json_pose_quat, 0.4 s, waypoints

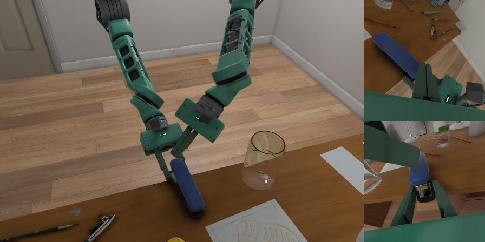R 531 -179 727, 94 11 -33, 11 -99 -1, 38. L 523 -190 791, 33 -72 -62, -77 -58 27, 0. Base. Camera 971 -309 1313, -72 23 -66, 29 96 1
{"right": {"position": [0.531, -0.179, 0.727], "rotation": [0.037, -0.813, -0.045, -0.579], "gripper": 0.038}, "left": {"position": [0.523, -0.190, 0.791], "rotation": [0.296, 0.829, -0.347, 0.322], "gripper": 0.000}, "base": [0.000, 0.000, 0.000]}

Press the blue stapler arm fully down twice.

{"right": {"position": [0.531, -0.178, 0.727], "rotation": [0.036, -0.812, -0.047, -0.580], "gripper": 0.026}, "left": {"position": [0.519, -0.188, 0.758]}}
